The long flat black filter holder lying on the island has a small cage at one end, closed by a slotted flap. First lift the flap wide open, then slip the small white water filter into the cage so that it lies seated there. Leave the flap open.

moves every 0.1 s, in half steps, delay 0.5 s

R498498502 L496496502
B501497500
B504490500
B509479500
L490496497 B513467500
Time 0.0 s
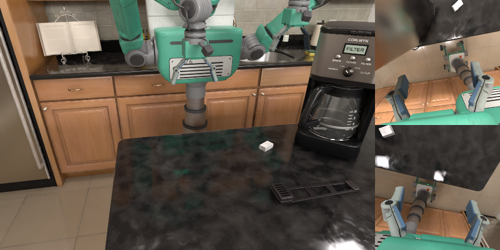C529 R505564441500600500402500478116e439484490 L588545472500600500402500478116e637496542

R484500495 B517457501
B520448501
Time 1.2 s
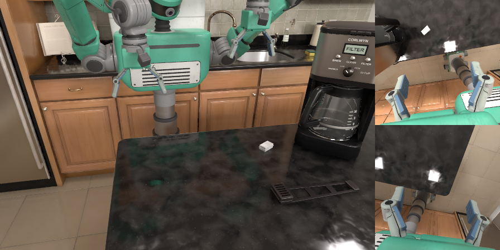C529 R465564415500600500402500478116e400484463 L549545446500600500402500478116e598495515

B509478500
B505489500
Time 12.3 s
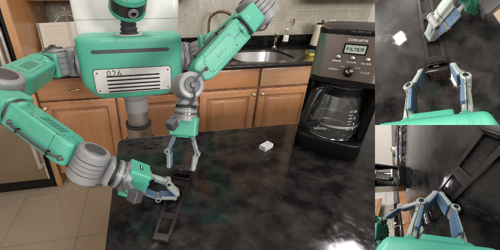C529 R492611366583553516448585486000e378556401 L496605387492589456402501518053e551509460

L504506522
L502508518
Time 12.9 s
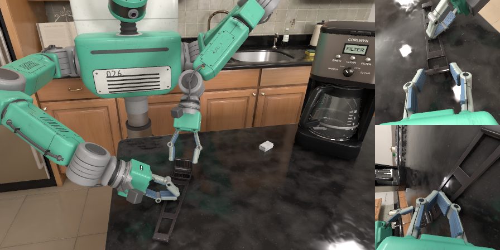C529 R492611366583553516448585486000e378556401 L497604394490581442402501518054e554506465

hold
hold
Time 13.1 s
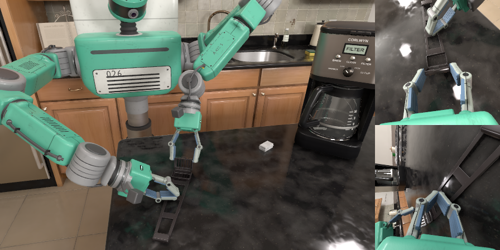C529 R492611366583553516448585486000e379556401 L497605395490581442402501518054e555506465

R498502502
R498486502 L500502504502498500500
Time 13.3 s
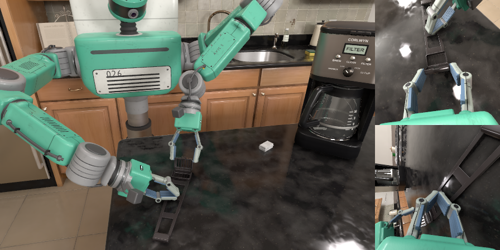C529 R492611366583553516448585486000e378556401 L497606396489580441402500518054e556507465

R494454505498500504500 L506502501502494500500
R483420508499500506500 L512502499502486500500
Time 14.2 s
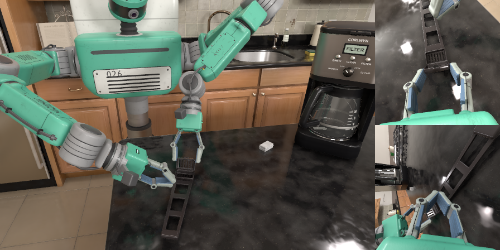C529 R488599367580558515444581486000e375543403 L500606396494581442401500510054e555507465

R409468534497500530538e470438547 L536496479498456500500
R434478526498498522500e483460534 L536496479498456498500
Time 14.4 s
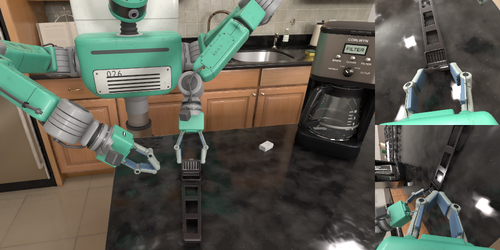C529 R480594370576564514438577485000e367530406 L502606395500582443400500499053e553506464

R459486516499498514500 L536498479500458498500
R481492508 L538496476500458500500
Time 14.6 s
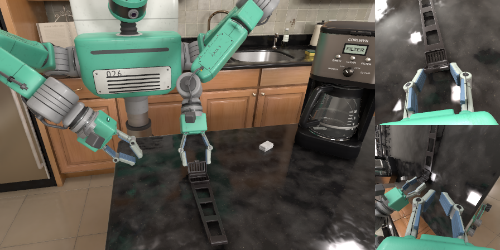C529 R464588375565575511427566482026e360519411 L507606392512582444402500480053e551506463

L538496478500456500500
L540498478498456500500
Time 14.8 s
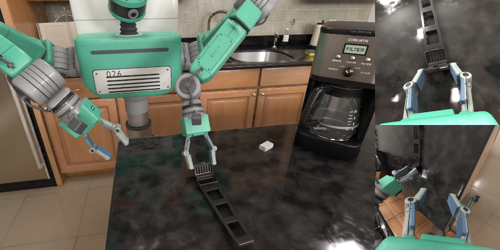C529 R452584379556582510420557481057e355510417 L511606390520582447406500465053e549507461

R500498504 L538498476498458498500
L540496476498458498500e488528475
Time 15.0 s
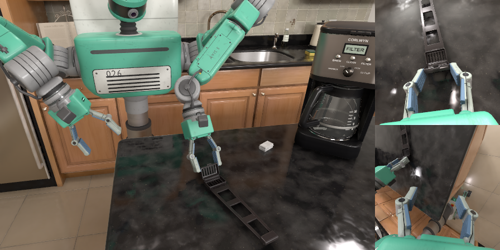C529 R445582382550586509416550480081e352505422 L514606388528582450413500451053e547507459

L540496476500456500500
L542496476500456500500
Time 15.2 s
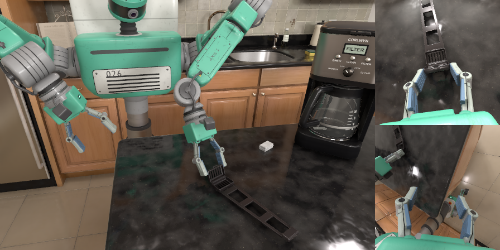C529 R443581382547588509415548480081e351503423 L518606385536582455421500438053e545508457

L542498474498458500500
L540498474498458498500
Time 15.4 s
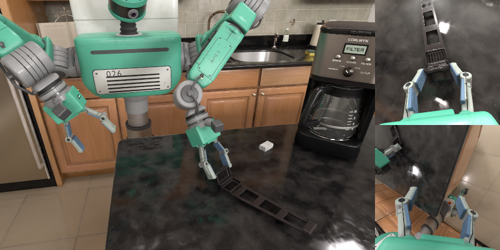C529 R443581382547588509415548480081e351503423 L522606383542582461432500427053e543509455

L542498476498458498500e489546471
L544498476500458500500e489550471
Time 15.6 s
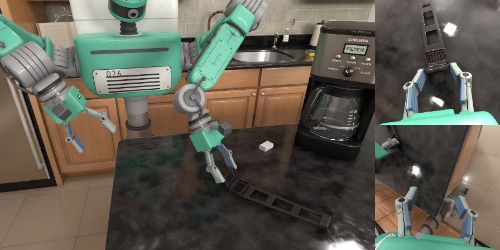C529 R442581382547588509415548480081e351503423 L526606380548582468444500417053e541511453

L546498474500456500500e485554471
L544498476500458498500
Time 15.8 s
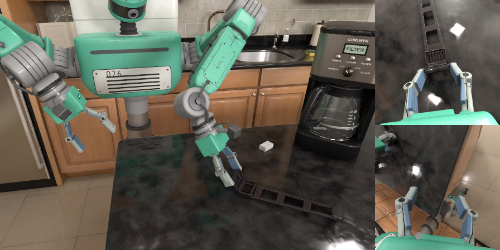C529 R442581382547588509415548480081e351503423 L531606378552582476458501409053e541514451

L540498478500462496500
L531498483500472496500
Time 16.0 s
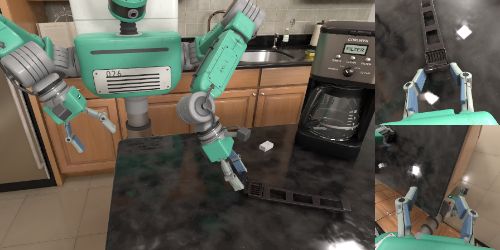C529 R442581382547588509415548480081e351503423 L535606375555582484472500404053e539517448

L521498490500480498516
L510498497
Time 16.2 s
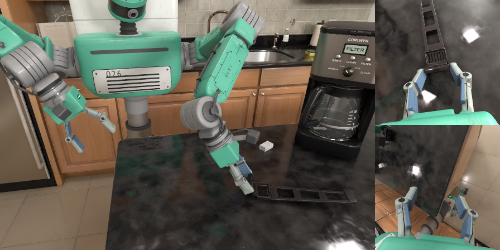C529 R442581382547588509415548480081e351503423 L538606373557582490483500401053e538522446

hold
hold
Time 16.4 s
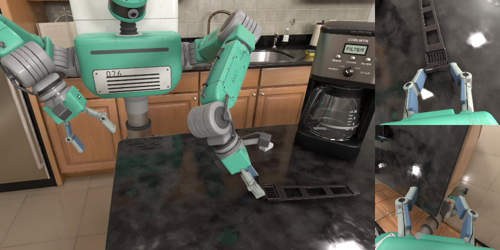C529 R443581382547588509415548480081e351503423 L544606369557582502503501400053e536527443

hold
hold
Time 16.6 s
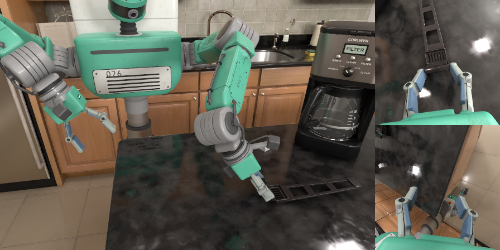C529 R442581382547588509415548480081e351503423 L547606367558581509514501401053e534531441

hold
hold
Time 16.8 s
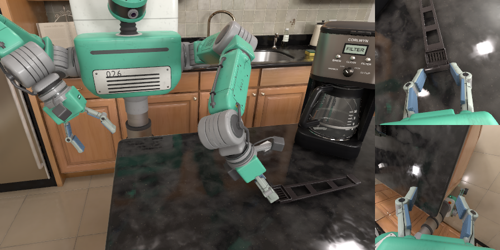C529 R442581382547588509415548480081e351503423 L549606366558581511518501402053e533533440

hold
hold
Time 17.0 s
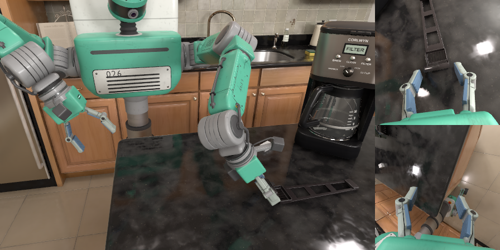C529 R442581382547588509415548480081e351503423 L548607366558581511518501402070e533533440

L504498504
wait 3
L500484502
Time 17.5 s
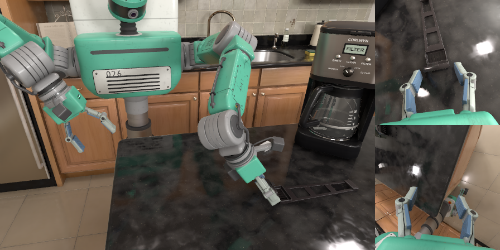C529 R442581382547588509415548480081e351503423 L548606366558581511518500402070e533533440

L500464504500500500494
L503432510500502502500
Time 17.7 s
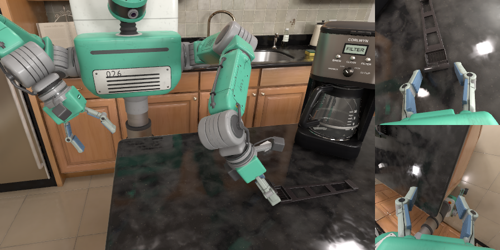C529 R442581382547588509415548480081e351503423 L549606366558581511518500402070e534533440

L506414526505510508500e526452526
L520426562514526521500e575432555
L533456601521544534500e618430584
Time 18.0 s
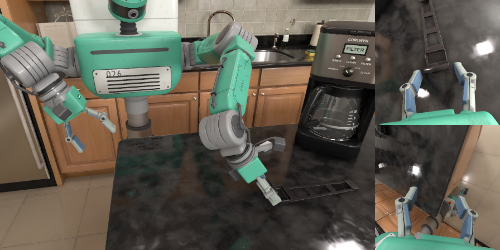C529 R442581382547588509415548480081e351503423 L549607366558581511518500402070e534533440

L541484623524554542500e638446604
L542500627522560542500e638476610
